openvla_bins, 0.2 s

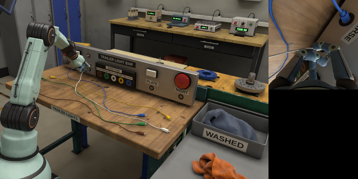R -338 -127 1624, 29 55 79, 48 -79 37, 13, tips 0 27 102, 8 2 140, -8 2 139. Base. Camera 1485, 4 -91 -42

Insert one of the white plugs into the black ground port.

131 127 132 128 128 128 0 128 128 127 127 127 127 129 127 127 128 128 128
